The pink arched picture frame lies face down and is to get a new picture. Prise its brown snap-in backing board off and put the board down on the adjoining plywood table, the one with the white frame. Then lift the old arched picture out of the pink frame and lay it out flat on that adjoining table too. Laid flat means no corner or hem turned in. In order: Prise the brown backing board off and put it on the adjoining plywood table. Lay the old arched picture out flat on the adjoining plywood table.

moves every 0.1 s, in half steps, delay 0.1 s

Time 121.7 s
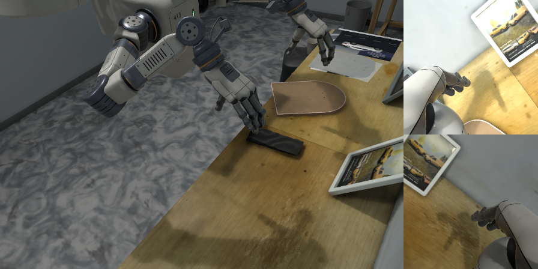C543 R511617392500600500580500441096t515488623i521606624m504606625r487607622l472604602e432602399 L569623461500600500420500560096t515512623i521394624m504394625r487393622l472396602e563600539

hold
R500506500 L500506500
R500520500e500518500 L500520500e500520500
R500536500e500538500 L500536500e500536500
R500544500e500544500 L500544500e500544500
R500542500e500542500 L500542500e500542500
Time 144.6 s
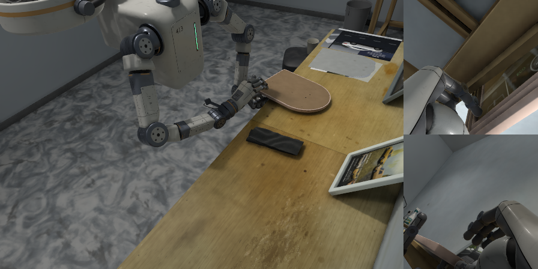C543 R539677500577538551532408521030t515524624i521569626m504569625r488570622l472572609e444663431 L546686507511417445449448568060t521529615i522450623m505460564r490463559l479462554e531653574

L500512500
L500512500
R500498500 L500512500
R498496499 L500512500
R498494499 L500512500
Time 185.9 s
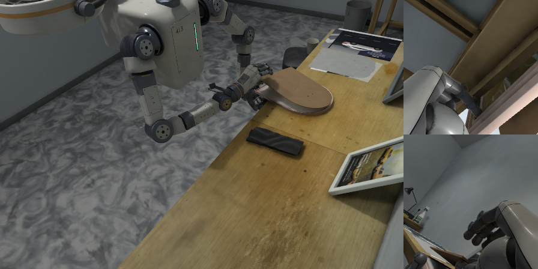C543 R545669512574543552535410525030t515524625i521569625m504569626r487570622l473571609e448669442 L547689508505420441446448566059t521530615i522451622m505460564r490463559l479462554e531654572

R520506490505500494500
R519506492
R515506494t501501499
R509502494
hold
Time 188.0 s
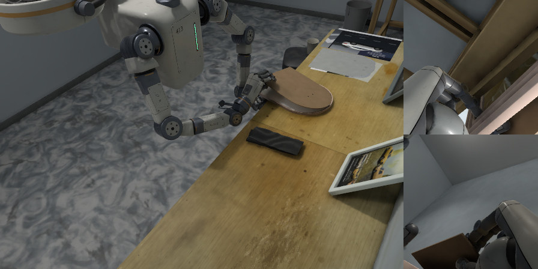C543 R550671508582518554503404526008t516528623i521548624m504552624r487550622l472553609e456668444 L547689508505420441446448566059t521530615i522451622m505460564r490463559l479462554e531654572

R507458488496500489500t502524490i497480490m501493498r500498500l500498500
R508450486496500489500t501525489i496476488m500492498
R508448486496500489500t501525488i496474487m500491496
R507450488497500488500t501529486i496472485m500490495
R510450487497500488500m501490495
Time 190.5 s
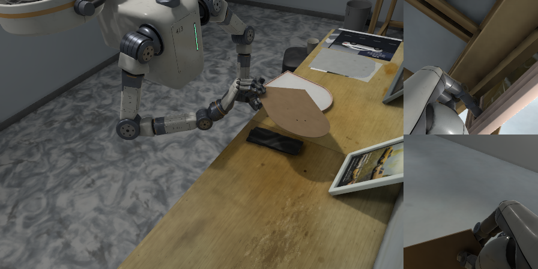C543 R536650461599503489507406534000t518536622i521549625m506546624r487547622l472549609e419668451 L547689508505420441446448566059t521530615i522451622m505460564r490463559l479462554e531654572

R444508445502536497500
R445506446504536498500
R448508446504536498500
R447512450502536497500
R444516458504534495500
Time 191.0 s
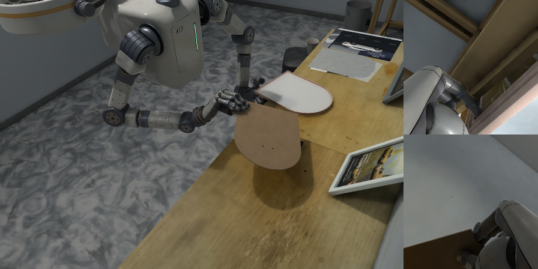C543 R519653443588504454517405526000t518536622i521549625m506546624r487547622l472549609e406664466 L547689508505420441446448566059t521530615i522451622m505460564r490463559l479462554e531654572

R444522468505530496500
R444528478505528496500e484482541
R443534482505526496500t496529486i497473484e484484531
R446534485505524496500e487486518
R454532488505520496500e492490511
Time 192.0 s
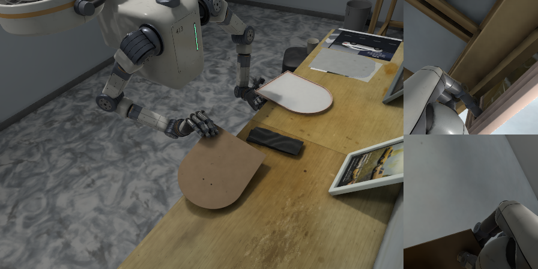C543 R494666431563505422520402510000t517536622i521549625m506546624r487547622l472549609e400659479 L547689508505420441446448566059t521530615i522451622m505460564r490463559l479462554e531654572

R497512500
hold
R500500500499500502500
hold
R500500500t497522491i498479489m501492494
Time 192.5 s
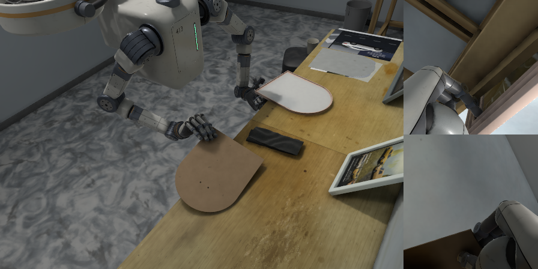C543 R493670431561505421520402509000t517536623i521548625m504545623r487547622l472549609e401659479 L547689508505420441446448566059t521530615i522451622m505460564r490463559l479462554e531654572

R502508501508502503500t498508498i499493497m501497498
R503518500516502505500t500499500i500501500m500501500r500501500l500501500e498496503
R504522498518502506500t500497500i500504500m499503500r500504500l500504500e495496496
R502522497520504507500t500496500i500505500m499505500r500506500l499505500e496498502
R504522498520504507500t498485500i500516499m499520501r499524502l499519501e499498512
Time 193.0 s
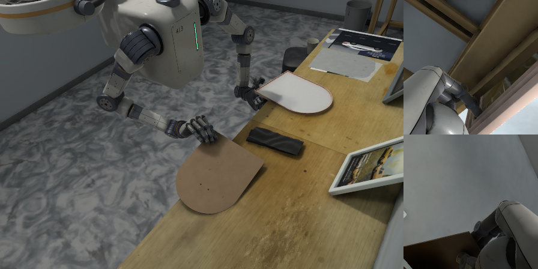C543 R493673430560515421523403499000t517533623i521551625m504547624r487549622l472551609e400659479 L547689508505420441446448566059t521530615i522451622m505460564r490463559l479462554e531654572

R503522500521504506500t498483501i500518500m500517501r500519500l500516500e500498507
R502520497519504504500t497484500m500515501l501512500e499498502
R502520497516502505500t498491500i500506501l501506499e498498499
R503518500512500504500l501504500
R501516498509500504500t499499500
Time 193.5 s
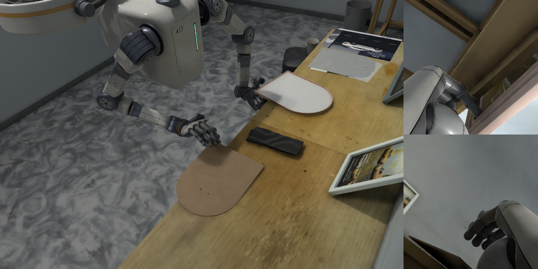C543 R494679430556531423528405483039t515514624i520569625m504567625r487569622l472569609e400658480 L547689508505420441446448566059t521530615i522451622m505460564r490463559l479462554e531654572

R501516498508502503500t500502501
R501516498507502500500t500504501e500502493
R501514498507500500500t501507501e498504483
R495514496506500502500t501509500e494500485
R476508495t501509500
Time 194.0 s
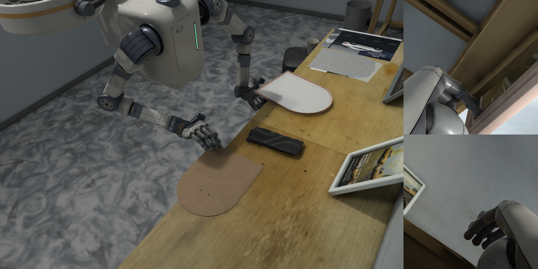C543 R494684430555538426530408475040t514514624i520570626m504569625r487570622l473572609e400659479 L547689508505420441446448566059t521530615i522451622m505460564r490463559l479462554e531654572

R456504492502500501500t500506500
R446500489
R446500485
R450500480
R454500475
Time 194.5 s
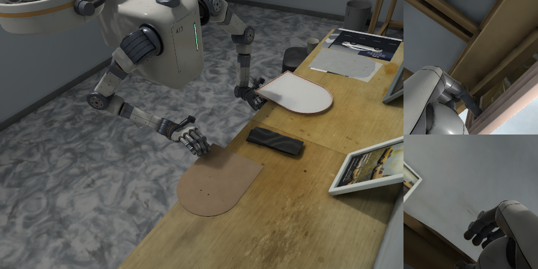C543 R483686427555541427531409472030t515524625i520570626m504569625r487570622l473572609e393653476 L547689508505420441446448566059t521530615i522451622m505460564r490463559l479462554e531654572

R453498472
R456498472
R473498482
R492500494
hold
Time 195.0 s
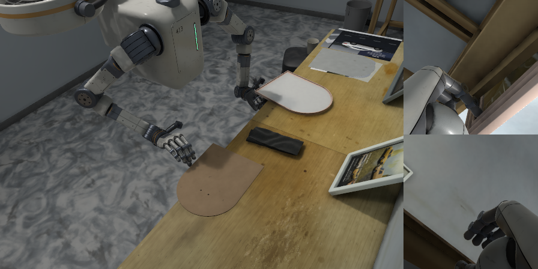C543 R472685420555541427531409472030t515524625i520570626m504569625r487570622l473572609e386647471 L547689508505420441446448566059t521530615i522451622m505460564r490463559l479462554e531654572

hold
R498492496
R499484492
R500482490
R504484488
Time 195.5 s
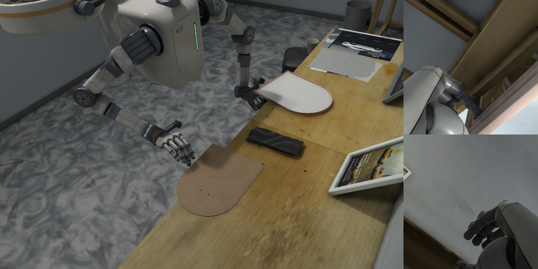C543 R472683419554541427531409472030t515524625i520570626m504569625r487570622l473572609e386646471 L547689508505420441446448566059t521530615i522451622m505460564r490463559l479462554e531654572

R514490485
R522496481e510516487
R526500479e514520485
R527500480
R523500482
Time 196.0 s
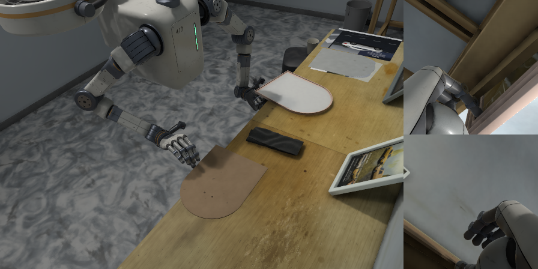C543 R477681414554540427531409472030t515524625i520570626m504569625r487570622l473572609e387648468 L547689508505420441446448566059t521530615i522451622m505460564r490463559l479462554e531654572

R520500483
R519500484
R517498488
R506490499
R496482509
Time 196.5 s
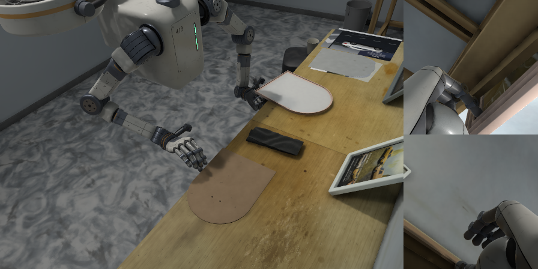C543 R482681411554541427531409472030t515524625i520570626m504569625r487570622l473572609e391652467 L547689508505420441446448566059t521530615i522451622m505460564r490463559l479462554e531654572

R489480514
R490480513
R494488508
hold
hold
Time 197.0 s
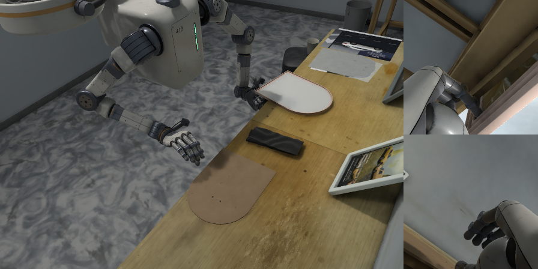C543 R480677413554541427531409472030t515524625i520570626m504569625r487570622l473572609e388649469 L547689508505420441446448566059t521530615i522451622m505460564r490463559l479462554e531654572

hold
Rt500499500i500501500
Rt500491501i500510502m500492496r501495498l500499500
Rt500479501i497523501m501479478r502479485l503486495
Rt500470499i495528499m502478463r502472467l506470479
Rt500473497i495524496m503487461r501478454l506470462
Rr501493464l502484462
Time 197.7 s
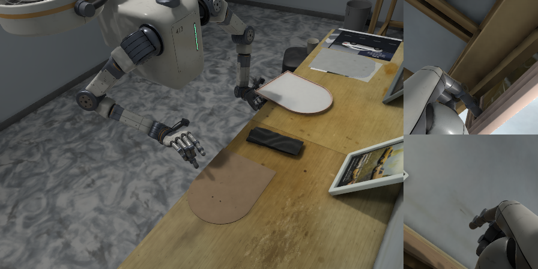C543 R480677413554541427531409472057t515499625i517596626m506546594r489543596l478547595e388649469 L547689508505420441446448566059t521530615i522451622m505460564r490463559l479462554e531654572

Ri499506498m500497490r500499480l500496475
Rm500498494r501500493l501500491
Rm500499496r500500498l501500498
Rr500501499l501500498
R502498501t500506502i500494502l500501497
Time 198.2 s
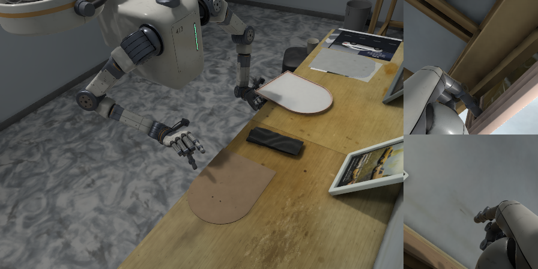C543 R480677413554541427531409472071t515488623i515606623m506543575r490540567l479538563e388649469 L547689508505420441446448566059t521530615i522451622m505460564r490463559l479462554e531654572

R508476509503494500500t500518502i500482502r500500499l500501497
R520450520507486498500t500516501
R537438518508480496500t500511500i500489500
R551440509508478496500t500509500i500490500
R560454500507480498500t500513500i500489500e514518478
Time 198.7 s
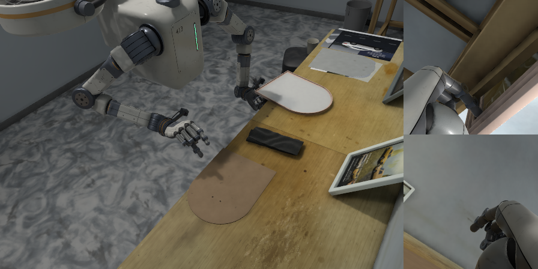C543 R486667417563543435532410471045t515506625i515587626m506543575r490540566l479539560e386646468 L547689508505420441446448566060t521530615i522451622m505460564r490463559l479462554e531654572

R563472493503482500500t500512500i500489500e527532478
R563482490502482501500t500509500i500489500e536540482
R563484490502482501500t500508500i500494500e541544486
R570482500502476501500t500502500i500495500e548546483
R579484512502470501500t501504500e556546485 L500500500
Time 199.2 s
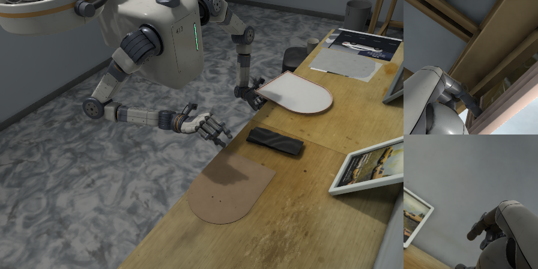C543 R504660416573545449537411475021t515521625i515572626m506543574r490540566l479539560e394655464 L547689508505420441446448566060t521530615i522451622m505460564r490463559l479462554e531654572

R579480525502464501500t501505499i501492499m500500499e550534460
R572478534502462501500t500503500i500499500m500501500e530506410
R555486547500462503500e514488402
R541494559501462506500m500500501e511484426
R527500573502462504500e510494460
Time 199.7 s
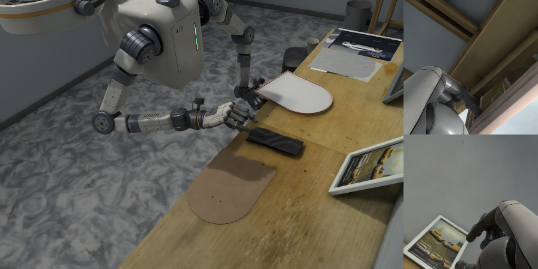C543 R522655425584546473544411487017t515525625i516569626m506544574r490540566l479539560e404660448 L547689508505420441446448566059t521530615i522451622m505460564r490463559l479462554e531654572

R520504583500462503500e511502486
R514508588500462503500e511506496
R511508591499462502500e514506495
R516510588500462503500e524506478
R525510579500462503500e541506463
